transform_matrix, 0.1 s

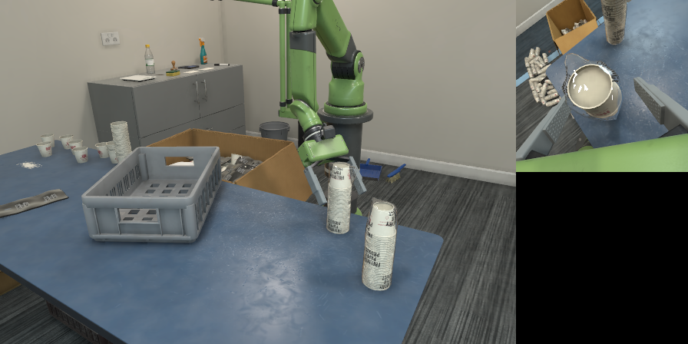R 349 138 95, 33 59 -73, 87 -49 0, 104. Camera 1134 443 491, -76 -52 -38, -55 83 -3
matrix: 0.355 0.874 0.331 0.349 0.642 -0.485 0.593 0.138 0.679 0.002 -0.734 0.095; gripper: 0.104

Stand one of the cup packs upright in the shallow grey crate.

matrix: 0.355 0.875 0.331 0.349 0.642 -0.485 0.594 0.138 0.679 0.002 -0.734 0.095; gripper: 0.064
